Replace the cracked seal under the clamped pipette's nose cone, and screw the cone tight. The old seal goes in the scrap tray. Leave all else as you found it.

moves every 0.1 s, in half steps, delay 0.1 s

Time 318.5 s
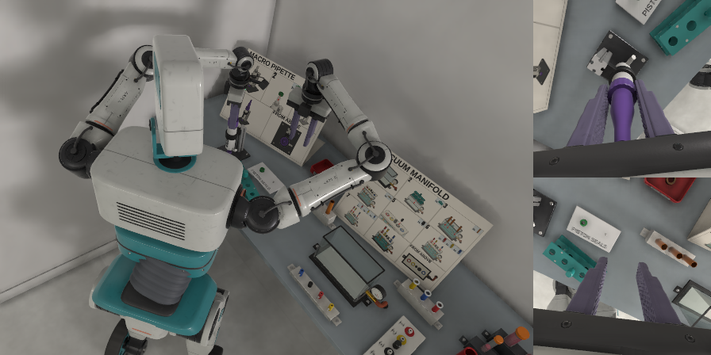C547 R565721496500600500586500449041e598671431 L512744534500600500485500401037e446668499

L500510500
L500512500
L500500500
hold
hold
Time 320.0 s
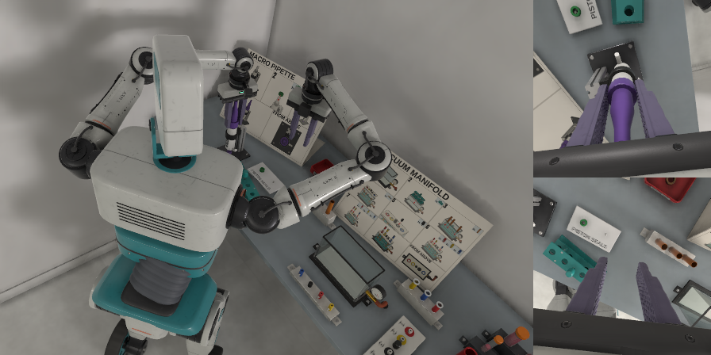C547 R565721496500600500586500449041e598671431 L512745534500600500409500459037e444672502

L501502503500614500500
L503502504500614500500
L504502502500614500500
L504502502500614500500e501508503
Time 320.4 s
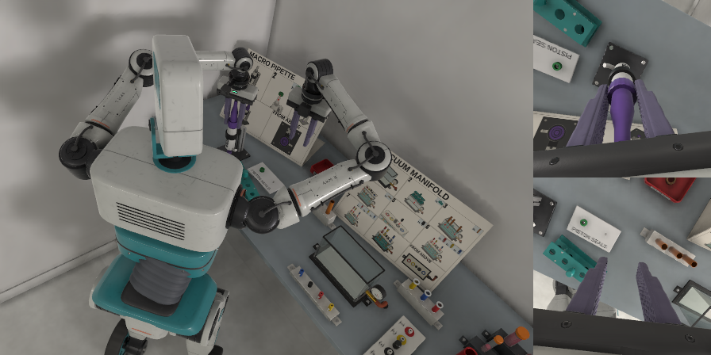C547 R565721496500600500586500449041e598671431 L512745534500600500410500543037e443676503

L504502502500614500500
L504502502500614500500
L504502502500614500500
L506502501500614500500
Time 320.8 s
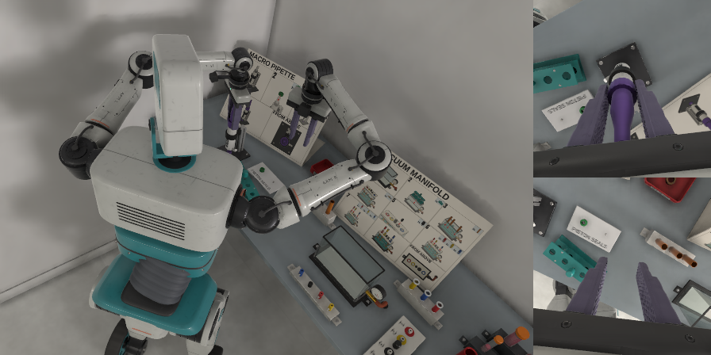C547 R565721496500600500586500449041e598671431 L511745534500600500474500597037e443678504

L504502500500614500500
L504502500500614500500
L505502498500614500500
L505502498500614500500
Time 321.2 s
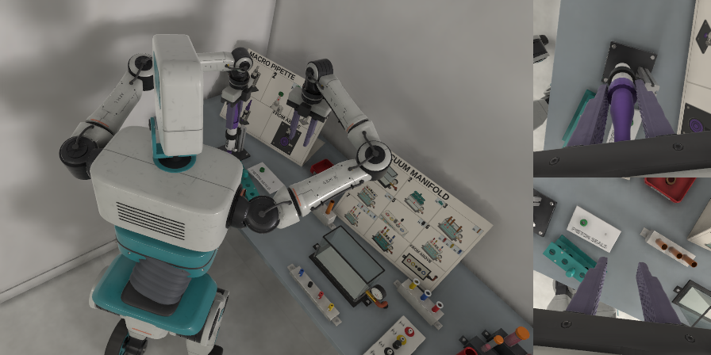C547 R565721496500600500586500449041e598671431 L511745534500600500556500583037e442680505

L505502498500614500500
L504502497500614500500
L504502497500606500500e500502500
L504502497500566500500
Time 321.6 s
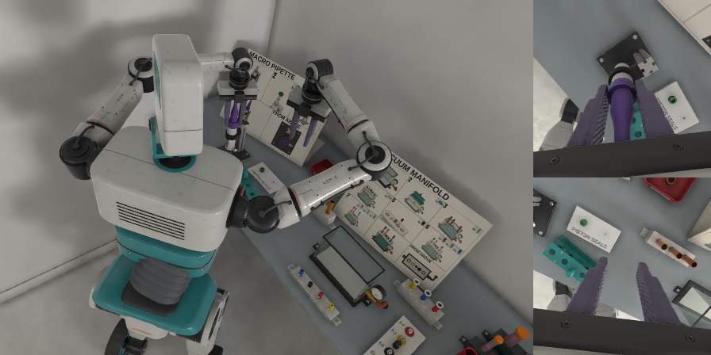C547 R565721496500600500586500449041e598671431 L512745534500600500599500511037e442683506

hold
L504502497500504500500
hold
hold
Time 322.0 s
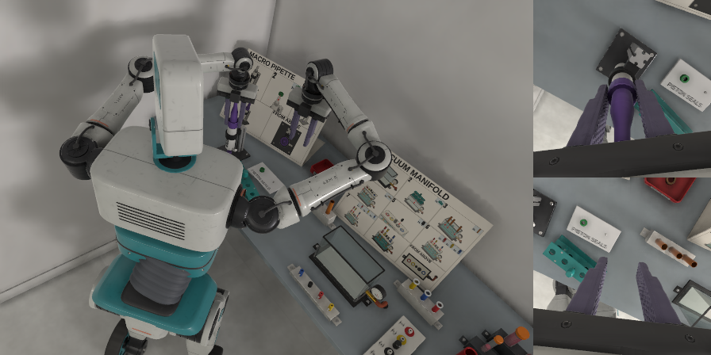C547 R565721496500600500586500449041e598671431 L512745534500600500598500481037e442682506

L502502496500498500514
L502502496500498500509
hold
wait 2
L502500501500500500500
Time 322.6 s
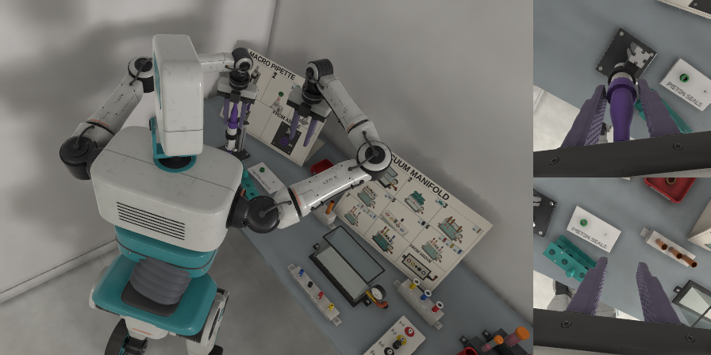C547 R565721496500600500586500449041e598671431 L512745534500600500598500481046e442683506

L501500503500492500500
L500500500500452500500
L500500500500408500500
L500500500500388500500
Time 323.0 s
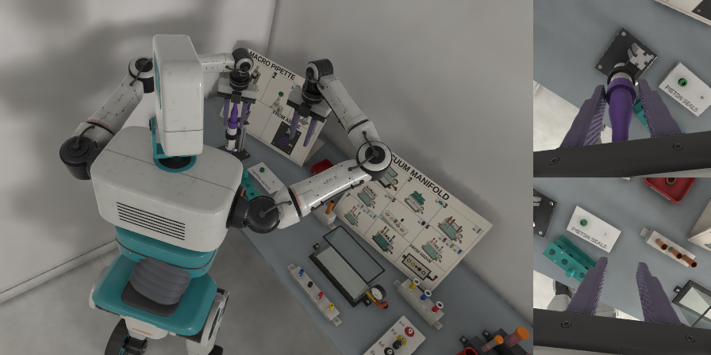C547 R565721496500600500586500449041e598671431 L512745534500600500600500506046e443682506

L500500500500386500500
L500500500500386500500
L500498500500384500500
L500500500501384498500e497484496
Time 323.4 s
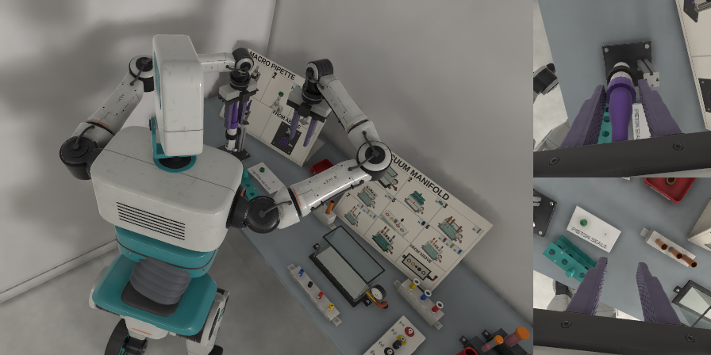C547 R565721496500600500586500449041e598671431 L512745534500600500568500573046e443681505

L500500500501386498500
L500500500500386500500
L500500500500384500500
L500500500500384500500
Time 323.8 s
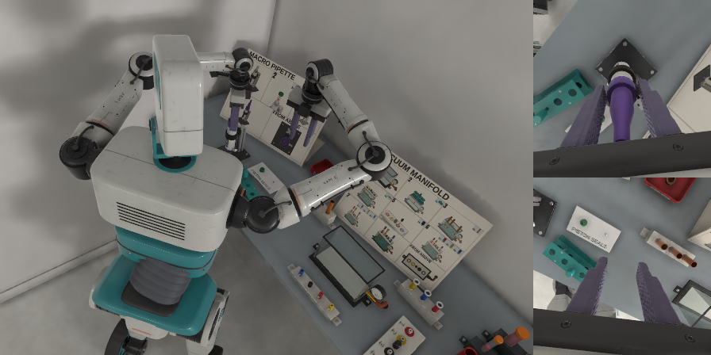C547 R565721496500600500586500449041e598671431 L512745534500600500487500599046e443678504

L500498500500386500500
L500498500500386500500
L500500500500386500500e500482491
L500500500500386500500
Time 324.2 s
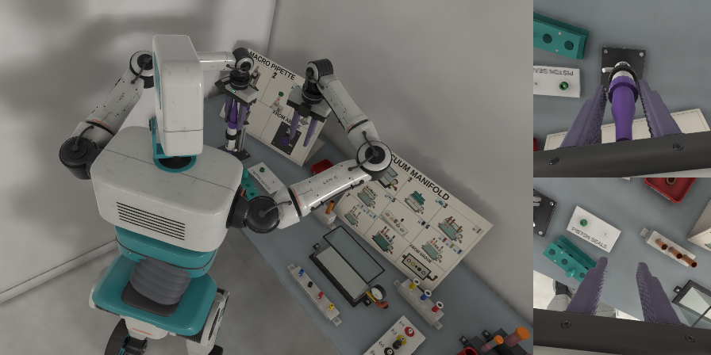C547 R565721496500600500586500449041e598671431 L512745534500600500416500554046e444676503

L500500500500384500500
L500500500500384500500
L500500500500386500500
L500498500500386500500
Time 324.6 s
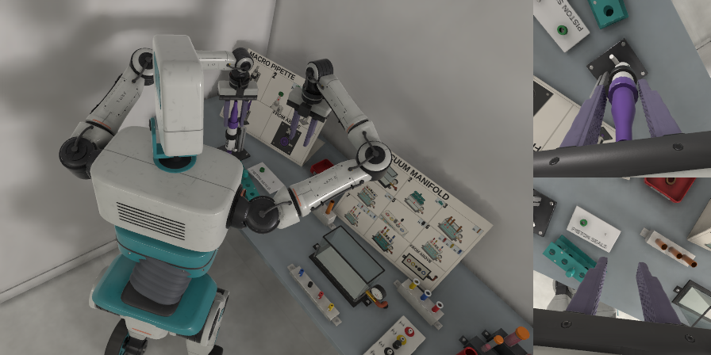C547 R565721496500600500586500449041e598671431 L512745534500600500405500470046e444673502

L501500498500386500500
L500500500500386500500
L500500500500392500460
L500500500500432500460
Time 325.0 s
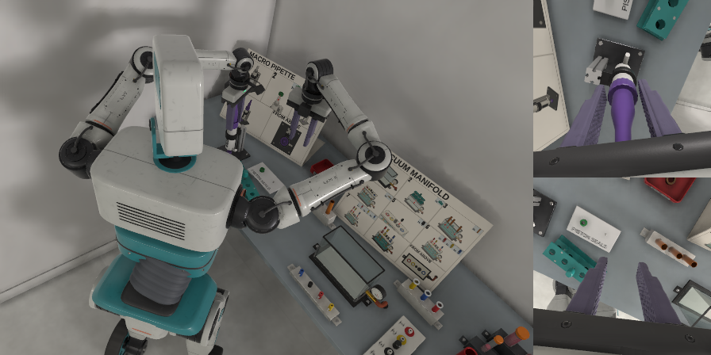C547 R565721496500600500586500449041e598671431 L512745534500600500461500408046e445670500

L500500500500478500460
hold
L498500499500500500500
L500500500500500500490
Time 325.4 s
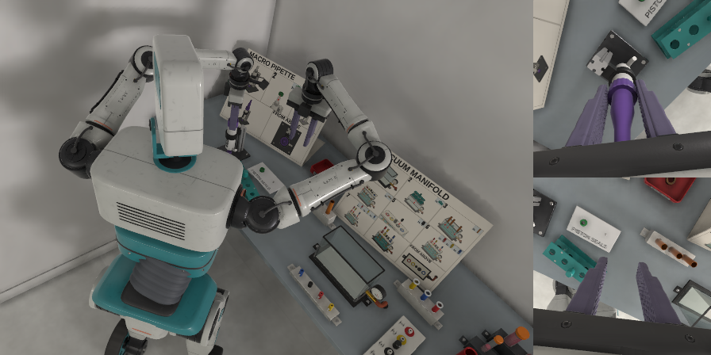C547 R565721496500600500586500449041e598671431 L512745534500600500490500400037e446669499

L500500500499508502490
L500500500500548500490
L500500500500592500500
L499500502500612500500e497508505
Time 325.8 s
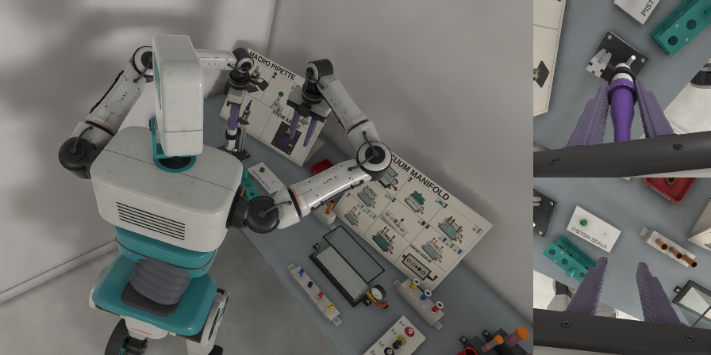C547 R565721496500600500586500449041e598671431 L512745534500600500475500403037e445670500

L499500502500614500500
L499500502500614500500
L501500503500614500500
L501500503500616500500
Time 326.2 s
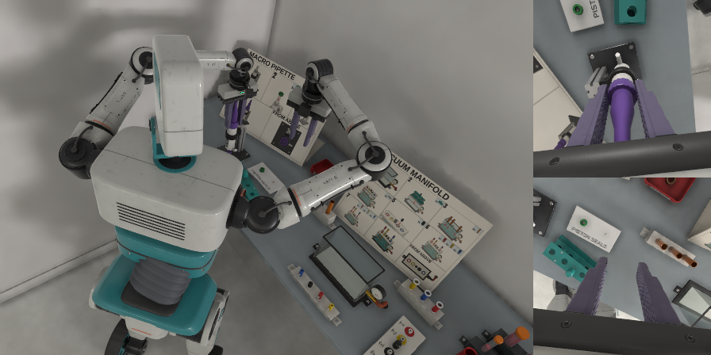C547 R565721496500600500586500449041e598671431 L512745533500600500411500455037e444672501

L503500504500616500500
L503500504500614500500
L503500504500614500500
L504500504500616500500
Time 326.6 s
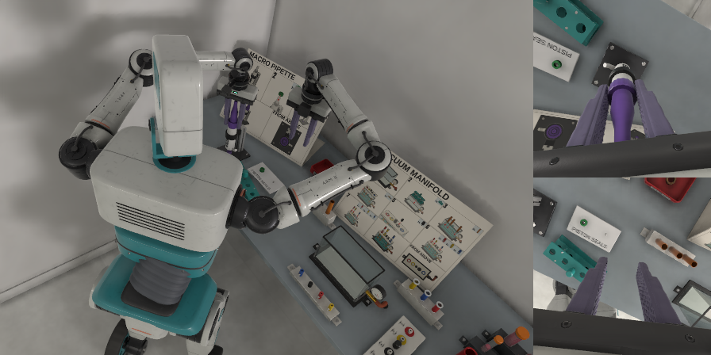C547 R565721496500600500586500449041e598671431 L512745533500600500408500540037e443675503

L505500503500616500500
L505500503501614498500
L505500503501614498500
L506500501501616498500
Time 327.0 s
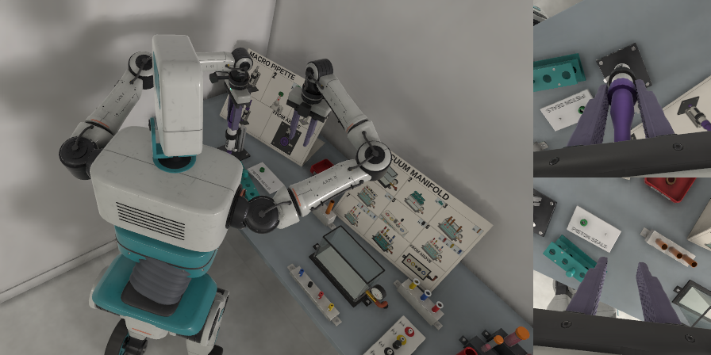C547 R565721496500600500586500449041e598671431 L511745534499600500471500596037e443678504

L506500501501616498500e504502502
L507500499498616499500
L507500499498616499500
L505500498498616499500
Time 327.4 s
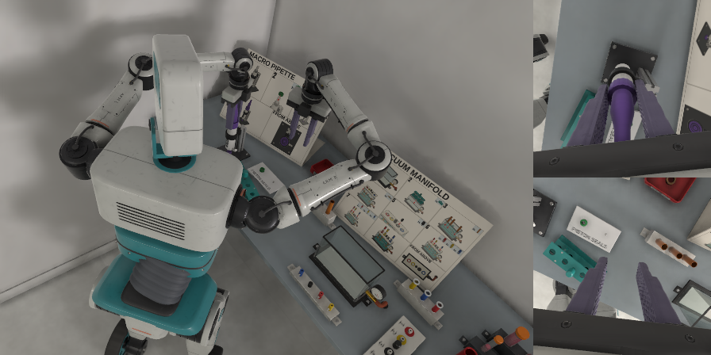C547 R565721496500600500586500449041e598671431 L511745534499600500555500583037e443680505

L505500498498614499500
L504500497498614499500
L504500497498608499500
L504500497498568499500
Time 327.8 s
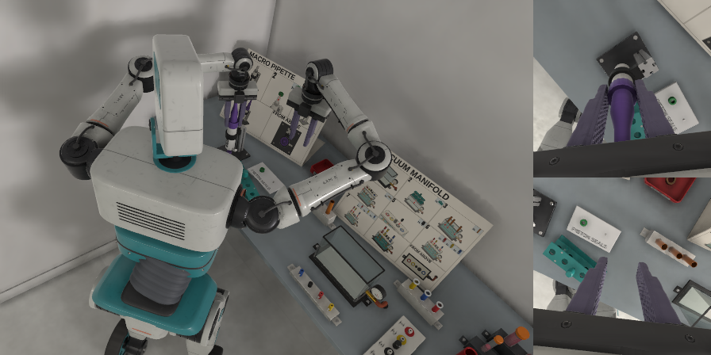C547 R565721496500600500586500449041e598671431 L512745534500600500599500512037e442682506

hold
hold
L502500496
hold
L502500496500500500514
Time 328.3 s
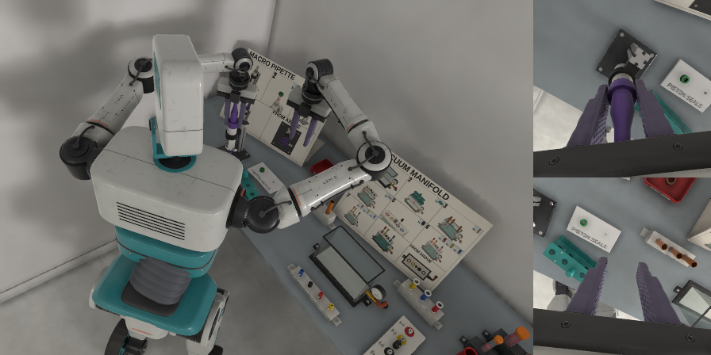C547 R565721496500600500586500449041e598671431 L512745534500600500598500482037e442683506

L502500496500500500509
hold
hold
L500500500500492500500
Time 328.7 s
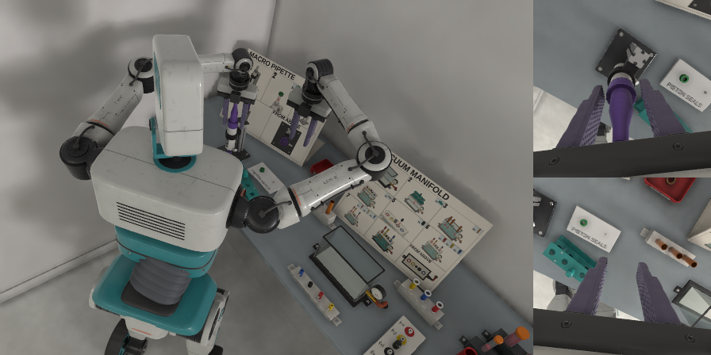C547 R565721496500600500586500449041e598671431 L512745534500600501598500482050e442683506

L500500500498452499500
L500500500498408499500
L500500500500388500500
L500500500500386500500
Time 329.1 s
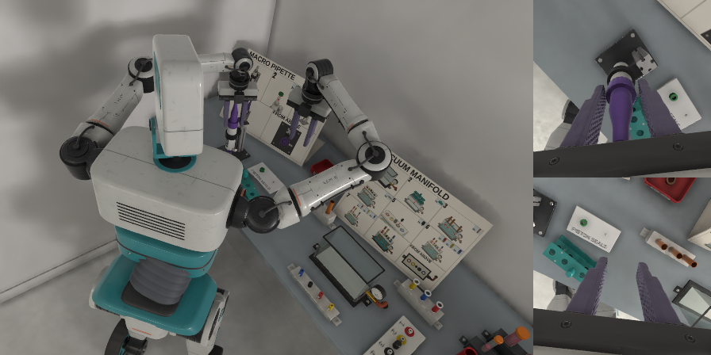C547 R565721496500600500586500449041e598671431 L512745534500600500596500528046e442683506

L500500500500386500500e503484495
L500500500500384500500
L500498500500384500500
L500500500500386500500
